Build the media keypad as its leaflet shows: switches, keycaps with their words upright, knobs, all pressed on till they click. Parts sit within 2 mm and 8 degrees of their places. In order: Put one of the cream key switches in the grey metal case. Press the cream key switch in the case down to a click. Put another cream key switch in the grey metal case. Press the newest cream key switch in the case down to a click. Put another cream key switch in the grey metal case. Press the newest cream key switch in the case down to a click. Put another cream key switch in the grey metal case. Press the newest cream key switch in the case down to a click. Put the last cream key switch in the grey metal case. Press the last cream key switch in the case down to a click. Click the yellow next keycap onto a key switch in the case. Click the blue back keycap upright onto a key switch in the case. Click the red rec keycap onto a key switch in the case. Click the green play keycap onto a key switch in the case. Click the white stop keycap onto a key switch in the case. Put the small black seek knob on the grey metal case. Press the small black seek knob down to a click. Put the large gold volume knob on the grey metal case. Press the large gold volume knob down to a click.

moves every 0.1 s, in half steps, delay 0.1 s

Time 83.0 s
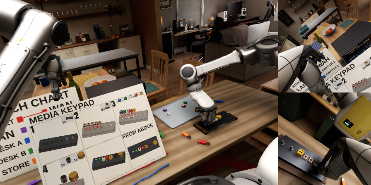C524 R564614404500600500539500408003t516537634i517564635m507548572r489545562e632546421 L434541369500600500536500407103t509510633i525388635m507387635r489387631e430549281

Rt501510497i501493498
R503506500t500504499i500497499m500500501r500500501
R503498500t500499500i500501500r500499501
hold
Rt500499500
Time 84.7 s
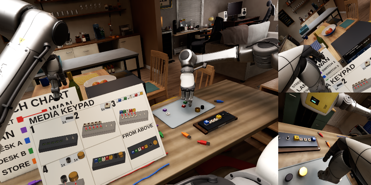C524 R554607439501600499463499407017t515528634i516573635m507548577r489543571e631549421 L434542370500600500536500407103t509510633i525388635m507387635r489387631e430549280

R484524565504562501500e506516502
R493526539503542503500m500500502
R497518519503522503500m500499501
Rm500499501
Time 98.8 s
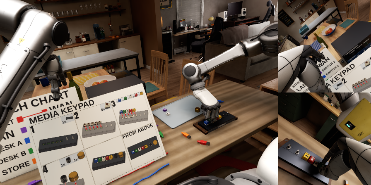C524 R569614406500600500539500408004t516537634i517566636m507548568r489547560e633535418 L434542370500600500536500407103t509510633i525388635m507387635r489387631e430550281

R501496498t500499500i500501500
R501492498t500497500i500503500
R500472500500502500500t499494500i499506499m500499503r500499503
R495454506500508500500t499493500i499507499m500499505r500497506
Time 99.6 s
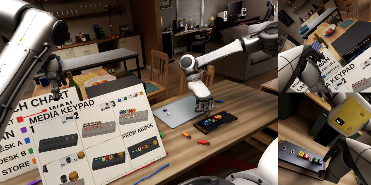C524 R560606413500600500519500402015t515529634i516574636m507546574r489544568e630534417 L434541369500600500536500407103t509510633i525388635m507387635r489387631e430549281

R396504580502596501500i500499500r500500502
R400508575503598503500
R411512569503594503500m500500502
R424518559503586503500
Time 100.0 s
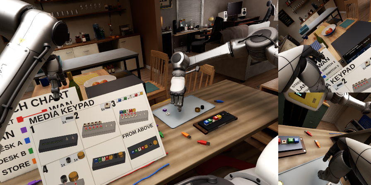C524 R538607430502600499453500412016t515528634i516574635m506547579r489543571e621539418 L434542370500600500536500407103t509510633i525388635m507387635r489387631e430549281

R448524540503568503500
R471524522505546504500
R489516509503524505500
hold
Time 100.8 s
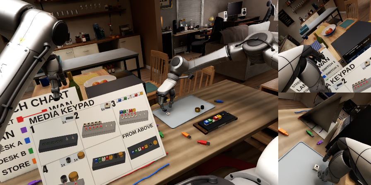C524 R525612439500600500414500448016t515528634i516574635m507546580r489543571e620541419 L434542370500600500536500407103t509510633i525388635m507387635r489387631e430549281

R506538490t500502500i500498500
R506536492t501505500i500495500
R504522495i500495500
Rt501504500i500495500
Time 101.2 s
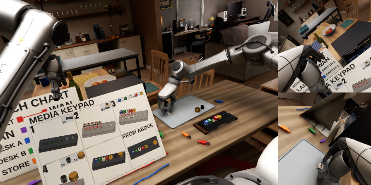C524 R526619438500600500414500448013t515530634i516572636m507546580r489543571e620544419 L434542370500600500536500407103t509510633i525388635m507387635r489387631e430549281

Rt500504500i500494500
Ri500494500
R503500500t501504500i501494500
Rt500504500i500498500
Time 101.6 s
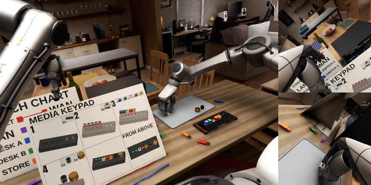C524 R526620438500600500414500448006t516535634i517566636m507546580r489543571e620545420 L434542370500600500536500407103t509510633i525388635m507387635r489387631e430549281

Rt500503499i501495498
Rt500507498i501491497m500500497r500500497
Rt501510497i502488496
R503494500t501510497m500500496r500500497e488494498
R503476500t501511497m500500497r500500497e491484495
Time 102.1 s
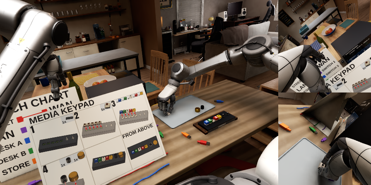C524 R526620438500600500415500448003t516536634i517563635m507547578r489543569e620545420 L434542370500600500536500407103t509510633i525388635m507387635r489387631e430549281

R504456495503494500500t501511497m500500497r500500497e497480495
R516452487512464505500t501511497m500500497r500500497e503488497
R531458479521430512500t501511497m500500497r500501497e506492500
R542470475528412513500
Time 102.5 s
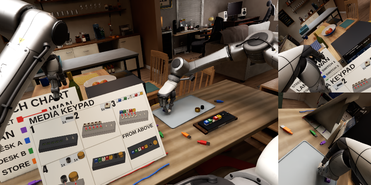C524 R527613437498600504421501439003t516536634i517563635m507547575r489544566e621541419 L434541370500600500536500407103t509510633i525388635m507387635r489387631e430549280

R543478474532408509500t501511497m500500497r500501497
R543484471533406501500
R542486472531406495500t501511497m500500497r500501498
R540488474526408485500
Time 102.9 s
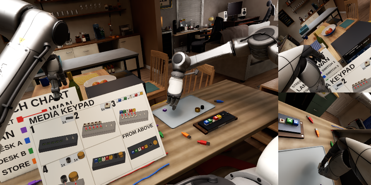C524 R534608433485597519466513407003t516536634i517563635m507547572r489545563e624537418 L434541370500600500536500407103t509510633i525388635m507387635r489387631e430549280

R539490475521410478500t501511497m500501497r500501499
R538492477518410476500e453466479
R535492477519410474500
R535492477521410476500
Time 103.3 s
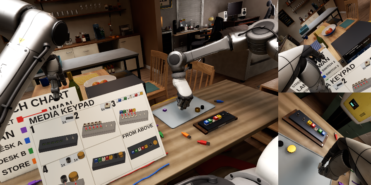C524 R542606428479595524541531414003t516536634i517563635m507548568r489546561e618530414 L434542370500600500536500407103t509510633i525388635m507387635r489387631e430549280

R535494477519410474500
R536494478519410474500
R536494478519410474500e483456473
R536496478521410476500e492454472
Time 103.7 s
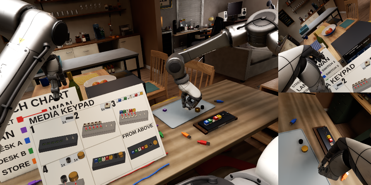C524 R549605423479595523589529464003t516536634i517563635m507548568r489546561e614521409 L434542370500600500536500407103t509510633i525388635m507387635r489387631e430549281

R535496477519410477500e499458473
R535498477519410477500e506460474
R538498477521412476500
R538498477521412476500
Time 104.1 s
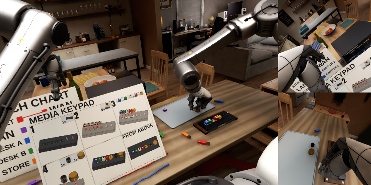C524 R556605419479595523594514531003t516536634i517563635m507548568r489546561e615511404 L434542369500600500536500407103t509510633i525388635m507387635r489387631e430549281

R536498476518410476500
R536498478512410473500e540470484
R535500480505410470500e553474484
R534500481497410469500e574480489
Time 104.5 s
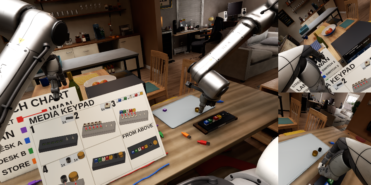C524 R563605415480595522562494578003t516536634i517563635m507548568r489546561e622504399 L434542369500600500536500407103t509510633i525388635m507387635r489387631e430549281

R532502480490408468500e596490495
R533504483483408470500e613502496
R529508485482412475500e612512497
R519520490488442487500e567520504
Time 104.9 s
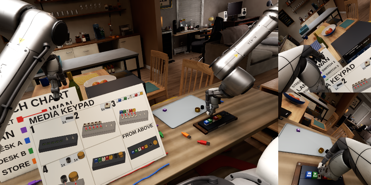C524 R571606410494600506488493599003t516536634i517563635m507548568r489546561e641501397 L434542370500600500535500407103t509510633i525388635m507387635r489387631e430549281

R510528495493476496500
R501522498
hold
hold
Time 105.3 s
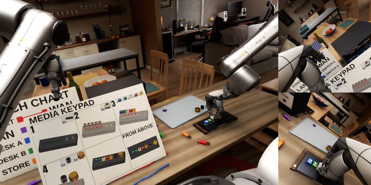C524 R573611409501600500461501592003t516536634i517563635m507548568r489546561e649504399 L434542370500600500536500407103t509510633i525388635m507387635r489387631e430550281

hold
R504498498
hold
R501502498
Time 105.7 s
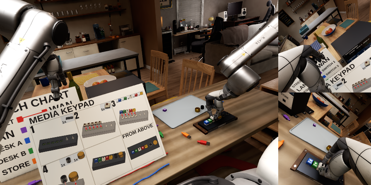C524 R574611409500600499462501592003t516536634i517563635m507548568r489546561e649504399 L434541370500600500536500407103t509510633i525388635m507387635r489387631e430549281

R503506500
R503510500503498500500
R503510500
R501508498500500500500
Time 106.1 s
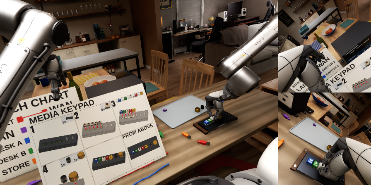C524 R574612409500600500461500592003t516536634i517563635m507548568r489546561e648505400 L434542370500600500536500407103t509510633i525388635m507387635r489387631e430549281

R501506498
R503508500
R504514498
R503516497
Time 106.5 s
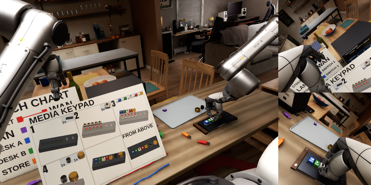C524 R573614409500600500461500592003t516536634i517563635m507548568r489546561e647506401 L434542370500600500536500407103t509510633i525388635m507387635r489387631e430549281

R503514500
R503512500
hold
hold
R503504500t501506499i500495499
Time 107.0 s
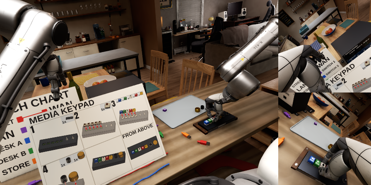C524 R573614409500600500461500592004t516536634i517563635m507548568r489546561e647507401 L434542369500600500536500407103t509510633i525388635m507387635r489387631e430550281

R503498500t500501500i500499500
R503498500t500499500i500501500
hold
R504498498t500500499i500501500
R504492498t500502500i500499500
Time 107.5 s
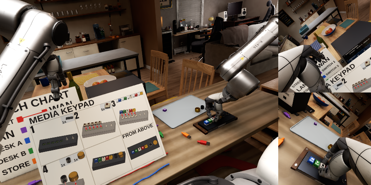C524 R573614409500600500461500592006t516534635i517564636m507548568r489546561e647507401 L434542370500600500536500407103t509510633i525388635m507387635r489387631e430550281

R503474497t500498500i500503500
R503458505t499495500i499507500m500500502r500499503
R504462542t499494500i499508500m500497505r500499506e531490485
R506478583m500499507r500499506e534508497
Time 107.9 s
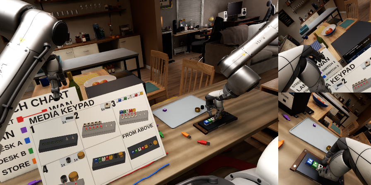C524 R573610409500600500461500592007t516534635i517565636m507548568r489546561e650504398 L434542370500600500536500407103t509510633i525388635m507387635r489387631e430549281

R507492610m500500504r500499506e529524512
R509502617m500500503r500499505e521532518
R510508606m500500502e510532522
R509512586m500500502e503530521
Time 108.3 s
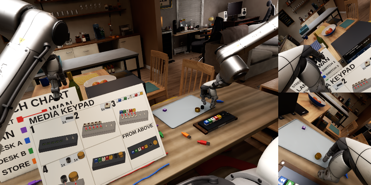C524 R574607430501600499461501592015t515529635i516573636m507547574r489544569e657508399 L434542370500600500536500407103t509510633i525388635m507387635r489387631e430550281

R506518558m500500502
R504524535m500500502
R503516515m500500502
Rm500500502
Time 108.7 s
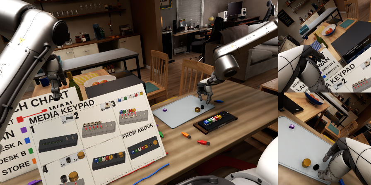C524 R575611444501600499461501592015t515529635i516573636m507546576r489544571e657513403 L434542370500600500536500407103t509510633i525388635m507387635r489387631e430549281

Rm500500502
Rm500500502
R501502498m500501502
R495520496
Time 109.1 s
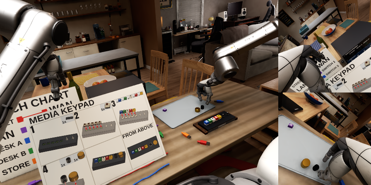C524 R575612445500600500461500592015t515529635i516573636m507546579r489544571e657514404 L434541369500600500536500407103t509510633i525388635m507387635r489387631e430549281

R491536492t500503500i500497500
R492534494t501506500i500494500
R500520497i500494500
R504508498t501506500i501493500
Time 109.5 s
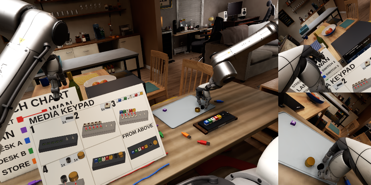C524 R574617444500600500461500592013t515530635i516572636m507547580r489544571e653516406 L434542370500600500536500407103t509510633i525388635m507387635r489387631e430549281

R504502498t501505500i501493500
Rt501505500i501493500
Rt500504498i500495498
R501500498t500508497i501491496m500500497r500500498
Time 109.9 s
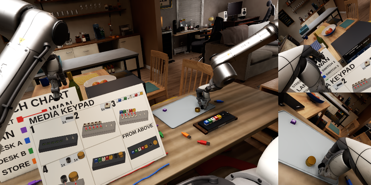C524 R574618444500600500461500592005t516535635i517565637m507547580r489544571e653517406 L434541370500600500536500407103t509510633i525388635m507387635r489387631e430549281

Rt501509497i502491496r500500497
Rt501511497i502491497m500500496r500500497
Rt501510497m500500497r500500497
R503494500t500506499i500495499m500500497r500500497
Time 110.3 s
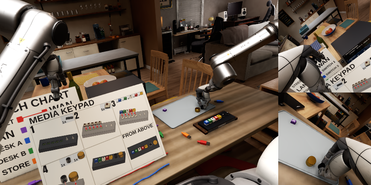C524 R574619444500600500461500592004t516535634i517564635m507547577r489544568e653517407 L434542370500600500536500407103t509510633i525388635m507387635r489387631e430549281

R501476498i500496499m500500497r500500497
R505456494i500495499m500500497r500501498e511478483
R521444468e530468470
R537444440e548468462
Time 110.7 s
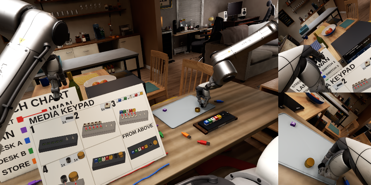C524 R574614444500600500461500592004t516536635i517565636m507547573r489544565e654514405 L434542370500600500536500407103t509510633i525388635m507387635r489387631e430549281

R550454416e560472457
R556468406e563478456
R555482410t501507498i501493498e555486463
R545496425t501508497i501492497m500500499r500500499e540494474
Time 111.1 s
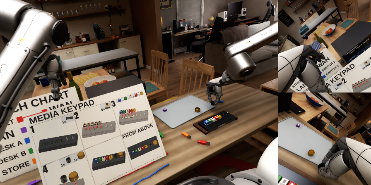C524 R583604428500600501461499592004t516536635i517565636m507547572r489545564e667508395 L434541369500600500536500407103t509510633i525388635m507387635r489387631e430549281

R527516455t501509497i501491497m500501498r500501498e515502494
R513530482t501510497i502490497m500501497
R504524495t501510497r500501498
Rt501510497m500500498r499501498
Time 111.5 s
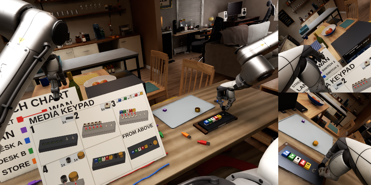C524 R589607418500600501461499592004t516536634i517564636m507548571r489546563e672508393 L434541369500600500536500407103t509510633i525388635m507387635r489387631e430549281

Rt501509497i501491497
hold
hold
R496502492
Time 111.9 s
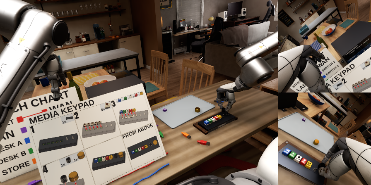C524 R589608418500600500461500592004t516536634i517564636m507548569r489546561e671508393 L434541370500600500536500407103t509510633i525388635m507387635r489387631e430549281

R494504485
R496504486
R500504494
R503506500
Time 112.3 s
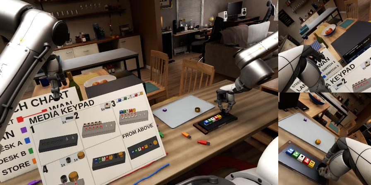C524 R588609415500600500461500592004t516536634i517564636m507548569r488547561e670508394 L434542370500600500536500407103t509510633i525388635m507387635r489387631e430549281

R503506500
R501504498
R501502498
R503504500
